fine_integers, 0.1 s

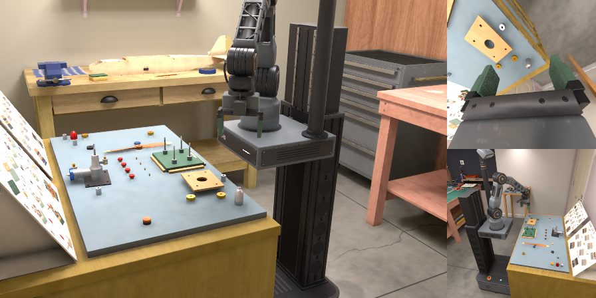R 303 295 189, -1 0 -100, -84 55 1, 94. Base. Camera 852 1285 550, -42 -84 -34, -90 44 2
30326,29545,18948,14950,-27553,-45,9400,0,0,0

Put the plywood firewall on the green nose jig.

33920,26999,15938,18688,-25269,-1,9400,19,0,6
